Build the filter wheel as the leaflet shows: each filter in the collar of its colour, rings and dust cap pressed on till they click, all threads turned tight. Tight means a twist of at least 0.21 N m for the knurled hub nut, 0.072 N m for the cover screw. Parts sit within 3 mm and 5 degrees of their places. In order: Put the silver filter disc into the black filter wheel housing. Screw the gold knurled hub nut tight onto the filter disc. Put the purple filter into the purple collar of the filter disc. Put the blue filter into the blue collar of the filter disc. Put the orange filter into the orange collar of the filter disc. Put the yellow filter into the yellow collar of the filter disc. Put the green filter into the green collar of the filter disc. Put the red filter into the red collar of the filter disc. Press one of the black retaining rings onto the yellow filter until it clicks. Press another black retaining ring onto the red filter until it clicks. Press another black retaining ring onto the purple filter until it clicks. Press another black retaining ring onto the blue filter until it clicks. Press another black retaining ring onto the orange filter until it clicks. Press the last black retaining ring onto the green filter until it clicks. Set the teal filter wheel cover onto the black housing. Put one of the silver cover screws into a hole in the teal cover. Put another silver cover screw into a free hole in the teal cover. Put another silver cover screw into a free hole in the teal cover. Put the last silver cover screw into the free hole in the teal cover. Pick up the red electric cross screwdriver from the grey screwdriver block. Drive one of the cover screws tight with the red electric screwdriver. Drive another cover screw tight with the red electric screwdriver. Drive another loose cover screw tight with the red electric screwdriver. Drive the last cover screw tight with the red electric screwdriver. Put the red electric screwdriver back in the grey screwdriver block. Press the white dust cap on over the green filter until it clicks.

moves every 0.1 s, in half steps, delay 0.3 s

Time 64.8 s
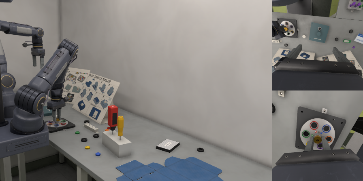C514 R380656663500600500443500418027e409539619 L336583720500600500434500575110e291514657

R500498498500540498500
R500498498500536500500
R500498498500536500500
R500498498500542500500
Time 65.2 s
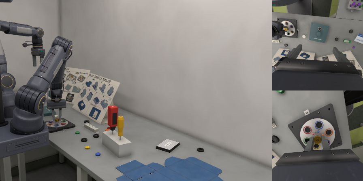C514 R380657663500600500406500465027e401536620 L336583720500600500434500575110e291514657

R500498498500566500500
R500498498500594500500
R500498498500608500500
R502498498500612498500
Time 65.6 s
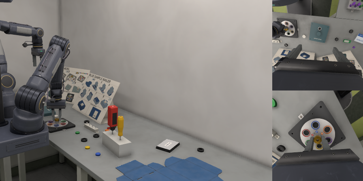C514 R380657663500600500400500492027e398535620 L336583720500600500434500575110e291514657

R502498498500612498500
R502498498500612498500e456496500
R502498498500612498500
R500498496500472500500
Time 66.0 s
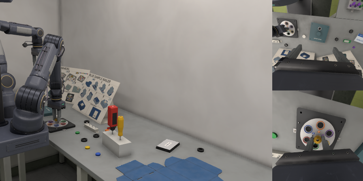C514 R380657663500600499420500560027e389533620 L336583720500600500434500575110e291514657

hold
hold
hold
hold
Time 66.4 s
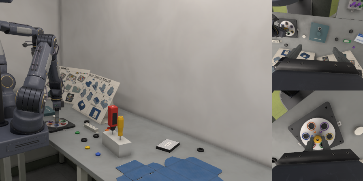C514 R380657663500600500456501590027e384533620 L336583720500600500434500575110e291514657

R500498498500500502490
hold
hold
hold
hold
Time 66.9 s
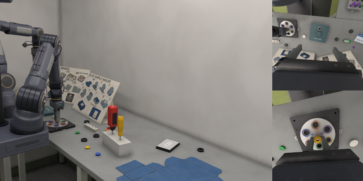C514 R380657663500600499440500580027e386533620 L336583720500600500434500575110e291514657

hold
R500498498500502500500
R500498498500510500500
R500498498502516500500
R500498498502520500500
R500498498500518500500
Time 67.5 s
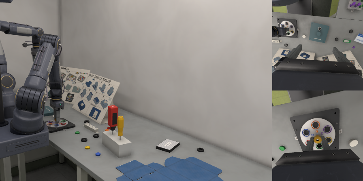C514 R380657663500600499440500580026e387533620 L336583720500600500434500575110e291514657

hold
hold
hold
R500498498502514500500
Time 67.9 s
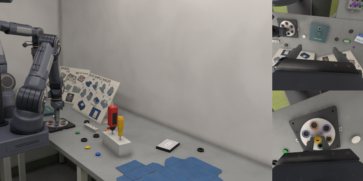C514 R380657663500600499451500587026e385533620 L336583720500600500434500575110e291514657

R500498498502528500500
R500498498500534500500
R500498498500532500500
R500498498500522500500
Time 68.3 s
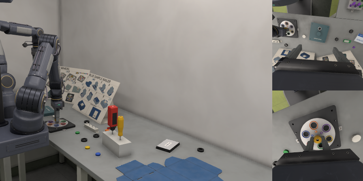C514 R380657663500600499454500589026e385533620 L336583720500600500434500575110e291514657

hold
hold
R498498498500504500510
hold
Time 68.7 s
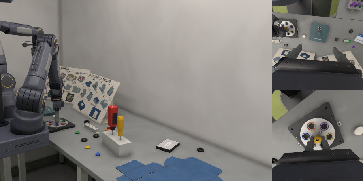C514 R380657663499600500472500596026e382533620 L336583720500600500434500575110e291514657

hold
hold
R500498496
R502484496
R506468494
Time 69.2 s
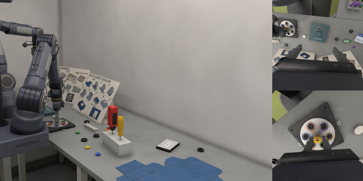C514 R380656663499600500474500596036e382533620 L336583720500600500434500575110e291514657

R527458479
R554456459
R577468442
R589486435
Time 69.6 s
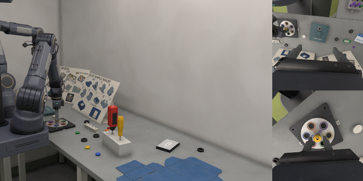C514 R381653663499600499474500597036e382531618 L336583720500600500434500575110e291514657

R595498431
R591502433
R569508446
R548512461
